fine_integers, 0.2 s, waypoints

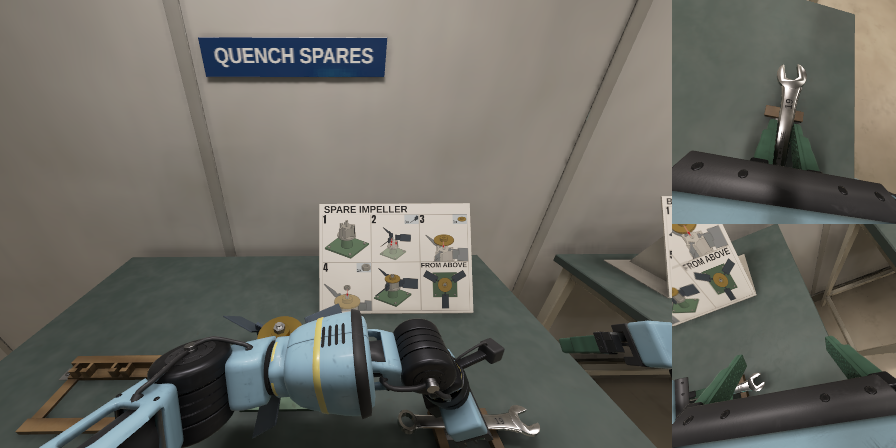R 488 -377 184, 57 0 -82, 0 -100 0, 110. L 438 -198 39, 6 -57 -82, -99 -11 0, 20. Base. Head 7 27. Camera 196 11 522, 88 11 -45, 12 -99 0
48784,-37651,18407,29947,81,9432,11000,43825,-19806,3889,19843,-17748,6248,2002,0,0,0,1245,4716

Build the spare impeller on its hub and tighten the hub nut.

48764,-37643,18405,29948,63,9463,11000,43728,-18205,7289,19922,-17613,6189,0,-8,-5,0,1247,4713
